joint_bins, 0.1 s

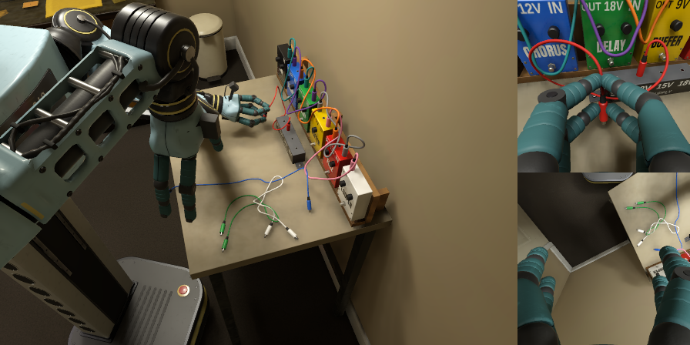R joints 123 21 -92 92 121 -98 -18, 411 -31 445, 0 0 -100, 0 100 0, 112, tips 19 -66 131, 19 66 131, -19 66 131, -19 -66 131. L joints 57 -7 131 101 26 -92 -31, 380 519 66, 90 29 -31, 31 -95 0, 0, tips 19 4 132, 19 -8 133, -19 -11 131, -19 10 131. Torso joints 757. Base. Camera 604 -349 888, -17 60 -78, 97 23 -4

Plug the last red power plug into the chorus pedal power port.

128 128 128 128 128 128 128 255 128 128 128 128 128 128 128 128 128 128 128 128 117 130 122 114 142 126 129 0 128 128 128 128 128 128 128 128 128 128 128 128 128 128 128 128
